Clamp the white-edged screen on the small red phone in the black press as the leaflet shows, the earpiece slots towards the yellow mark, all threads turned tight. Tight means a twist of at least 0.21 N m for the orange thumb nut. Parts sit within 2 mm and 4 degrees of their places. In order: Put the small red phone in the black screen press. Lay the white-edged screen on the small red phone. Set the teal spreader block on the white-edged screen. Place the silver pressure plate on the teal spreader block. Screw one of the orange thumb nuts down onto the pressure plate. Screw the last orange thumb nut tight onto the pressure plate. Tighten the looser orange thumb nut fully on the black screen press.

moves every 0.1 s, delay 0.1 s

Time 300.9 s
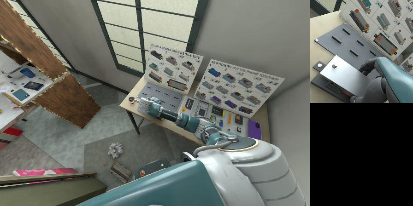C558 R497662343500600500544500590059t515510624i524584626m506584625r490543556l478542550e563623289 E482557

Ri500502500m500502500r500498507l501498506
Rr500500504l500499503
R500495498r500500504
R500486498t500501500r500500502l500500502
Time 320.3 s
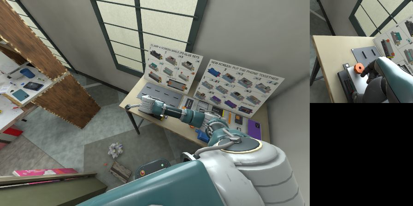C558 R483657342500600500484500599023t515520624i514573625m506543574r490540566l479539559e566617295 E482557

R473501521i500501501
R497500524i500503501
R520499517
R531499504i500502500e529491498
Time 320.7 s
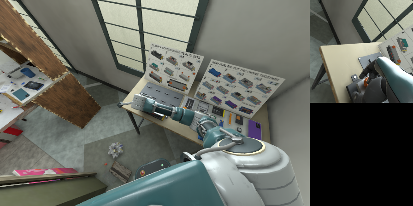C558 R475657347500600499483501599021t515521624i515571625m506543574r490540566l479539559e559618298 E482557

R529500491
R521501476i499495499
R507500467
R484499473i500494499
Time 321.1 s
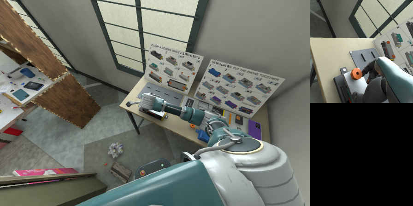C558 R486657346500600500483500599025t515521624i515577626m506543574r490540566l479539559e569616295 E482557

R466500489
R465501510i500499500
R475500524i500502501e475497515
R499499525
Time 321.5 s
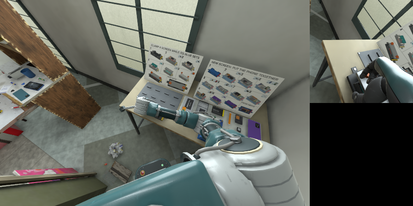C557 R476658341500600500483500599022t515520624i515572625m506543574r490540566l479539559e561619296 E482557

R518499519
R520499513
R509499509
R501500505
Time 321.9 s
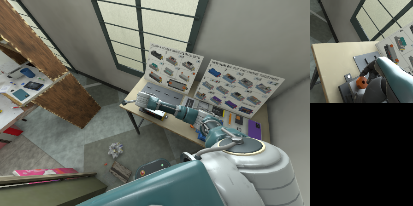C558 R479658350500600499483500599023t515521624i515575626m506543574r490540566l479539559e562617298 E482557

hold
hold
hold
hold
